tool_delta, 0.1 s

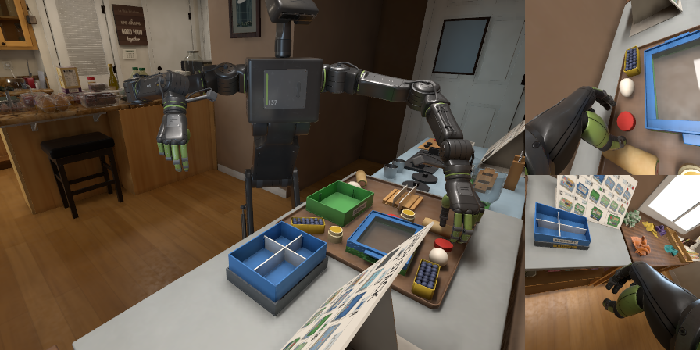R -219 293 742, -1 100 7, 12 7 -99, 17, tips 15 31 125, 24 63 125, 6 63 125, -10 41 66, -21 39 60. L 517 453 661, 0 100 -1, 12 1 99, 63, tips 15 -8 125, 23 -86 126, 6 -85 126, -10 -40 66, -22 -39 59. Base. Camera 512, 0 40 92, 100 0 0

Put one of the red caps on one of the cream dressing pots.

R500500500500500500500t500500500m500500499r500500500l500500500 L503499508499500499499t501499500i500500500m500500500r500500500l500501499 B500500500
